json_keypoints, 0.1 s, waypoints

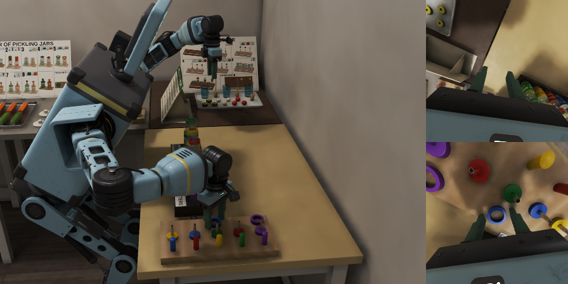R 468 -371 39, -1 0 -100, -62 -79 0, 53. L 449 340 260, 0 -1 -100, 34 -94 1, 42. Base. Camera 466 -1449 861, -1 89 -46, 100 1 1
{"right": {"points": [468.6, -371.6, 158.6, 490.4, -342.5, 38.5, 445.4, -399.9, 38.6]}, "left": {"points": [449.2, 340.4, 380.1, 460.0, 310.5, 260.3, 439.0, 368.5, 259.8]}, "base": [0.0, 0.0, 0.000]}

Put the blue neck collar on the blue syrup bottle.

{"right": {"points": [468.8, -370.1, 158.5, 475.7, -361.1, 38.4, 460.1, -381.3, 38.7]}, "left": {"points": [449.3, 340.2, 380.1, 460.1, 310.3, 260.4, 439.0, 368.3, 259.9]}, "base": [0.0, -0.4, 0.000]}
